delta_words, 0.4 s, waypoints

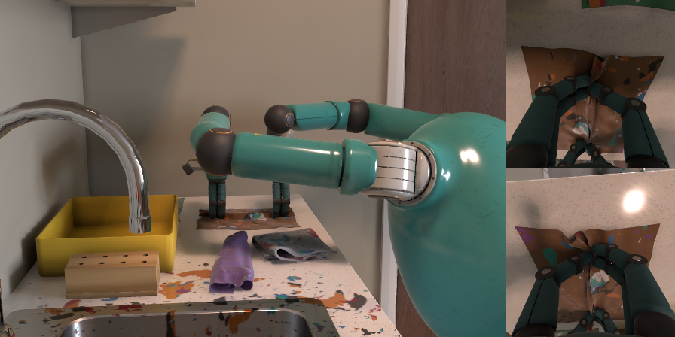R 63 398 1517, 0 100 -2, 8 -2 -100, 0, tips 0 -6 141, 12 9 144, -12 9 144. L -92 398 1507, 0 100 0, -7 0 100, 0, tips 0 7 142, 12 -8 144, -12 -9 144. Base. Camera 412, 0 18 98, 100 1 0

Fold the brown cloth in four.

R down 3 away 5 tipaway 0t500505499i500496499m500496499 L left 1 down 4 away 4 tipaway 0t500495498i500504499m500505499 B500500500
